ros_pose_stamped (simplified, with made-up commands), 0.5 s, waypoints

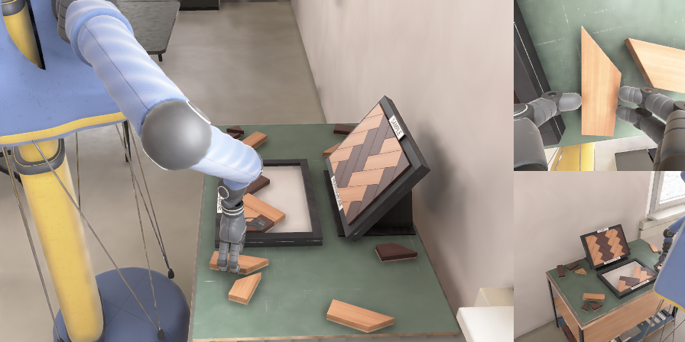R 345 -496 37, 1 0 -100, -55 -84 -1, 48, tips 0 -36 159, 15 34 160, -15 35 160. Base. Camera 19 -1576 1094, 28 78 -55, 94 -34 0
pose: {position: {x: 0.3446, y: -0.4962, z: 0.0372}, orientation: {x: -0.958, y: 0.286, z: -0.002, w: 0.003}}
gripper: {position: 0.0480}
thumb: {thumb_x: 0.0000, thumb_y: -0.0360, thumb_z: 0.1591}
index: {index_x: 0.0152, index_y: 0.0345, index_z: 0.1599}
middle: {middle_x: -0.0152, middle_y: 0.0345, middle_z: 0.1603}
base: {forward: 0.0000, left: 0.0000, turn_left: 0.000}

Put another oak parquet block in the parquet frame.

pose: {position: {x: 0.3446, y: -0.4964, z: 0.0355}, orientation: {x: -0.958, y: 0.286, z: -0.003, w: 0.003}}
gripper: {position: 0.0307}
thumb: {thumb_x: 0.0000, thumb_y: -0.0322, thumb_z: 0.1574}
index: {index_x: 0.0152, index_y: 0.0308, index_z: 0.1593}
middle: {middle_x: -0.0152, middle_y: 0.0303, middle_z: 0.1597}
base: {forward: 0.0001, left: 0.0001, turn_left: 0.000}
